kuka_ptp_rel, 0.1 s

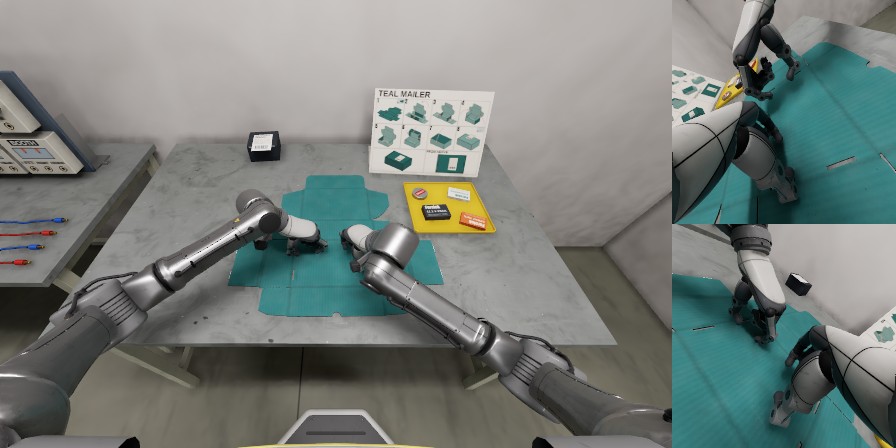R joints 21 23 -47 114 11 -70 38, 554 -39 38, 4 11 -99, 90 42 9, 27, tips 15 21 122, 16 81 124, 6 47 80, -11 44 72. L joints 34 34 -45 99 66 -64 -31, 586 86 7, 1 -1 -100, -17 98 -1, 26, tips 15 -21 122, 17 -81 123, 6 -47 80, -11 -44 71. Torso joints 795. Base. Head 0 49. Camera 128 1 671, 66 0 -75, 0 -100 0

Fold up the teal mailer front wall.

R: PTP_REL {A1 -3.01, A2 0.32, A3 0.29, A4 3.77, A5 -1.26, A6 -0.72, A7 1.36}
R: GRIP(27.2)
L: PTP_REL {A1 -0.08, A2 0.02, A3 -0.03, A4 0.09, A5 -0.10, A6 0.04, A7 0.03}
L: GRIP(28.2)
